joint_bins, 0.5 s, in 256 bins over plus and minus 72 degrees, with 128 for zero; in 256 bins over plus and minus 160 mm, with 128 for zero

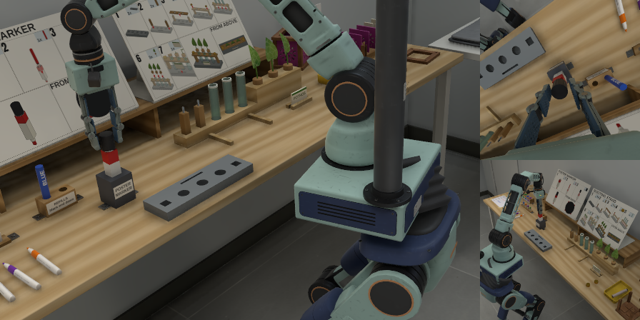R joints -4 36 22 80 -14 67 -123, 564 170 950, -1 -2 -100, 49 87 -2, 42. Torso joints 290. Base. Camera -404 1167 1572, 47 -75 -47, -87 -49 -8

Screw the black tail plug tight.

128 128 128 128 128 128 128 37 128 128 128 128
